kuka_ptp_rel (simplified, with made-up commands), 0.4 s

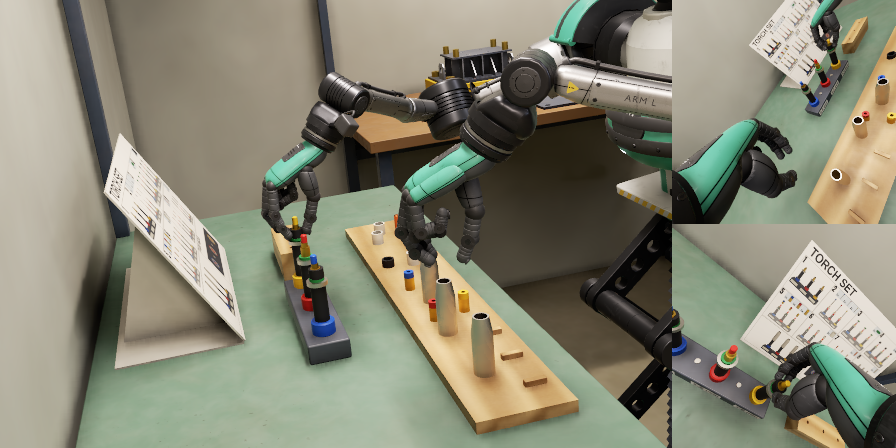R joints 74 23 -56 80 37 -82 45, 649 -89 112, 1 0 -100, 100 -1 1, 15, tips 15 31 124, 24 61 126, 7 60 125, -10 43 56, -22 41 51. L joints 86 73 -66 106 90 -67 2, 522 287 180, 0 0 -100, -87 50 0, 23, tips 15 -27 124, 24 -66 126, 7 -65 126, -10 -40 66, -21 -39 59. Torso joints 251. Base. Camera 774 1106 519, -15 -93 -32, -97 20 -12

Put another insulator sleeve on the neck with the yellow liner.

R: PTP_REL {A1 0.04, A2 -0.05, A3 0.00, A4 0.11, A5 -0.21, A6 -0.29, A7 0.46}
R: GRIP(22.8)
R: SET_thumb({thumb_x -0.2, thumb_y -6.3, thumb_z 0.3})
R: SET_index({index_x 0.1, index_y 6.4, index_z 0.2})
R: SET_middle({middle_x 0.0, middle_y 6.8, middle_z 0.2})
L: PTP_REL {A1 0.01, A2 0.07, A3 0.02, A4 0.09, A5 0.01, A6 0.00, A7 0.02}
L: GRIP(23.2)
